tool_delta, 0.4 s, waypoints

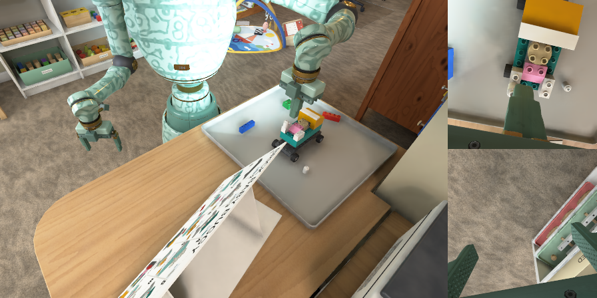R -451 763 694, 0 100 0, 100 0 -2, 110. L 212 509 605, 0 100 -1, 65 -1 -76, 0. Base. Camera 1440, 1 74 67, 100 -1 0

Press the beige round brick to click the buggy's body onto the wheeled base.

R500500500 L537521520 B500500500
